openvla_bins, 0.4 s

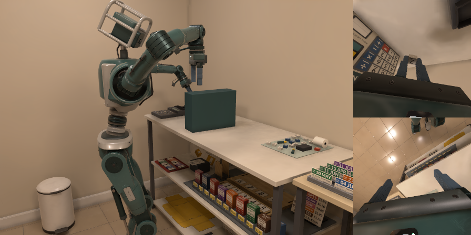R 88 -164 1315, 2 97 24, -16 -24 96, 110. L 113 -172 2213, 49 87 4, 27 -20 94, 21. Base. Camera 562, -2 -97 -24

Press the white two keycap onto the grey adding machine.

128 128 128 128 128 128 255 111 129 136 124 110 132 29 128 128 128
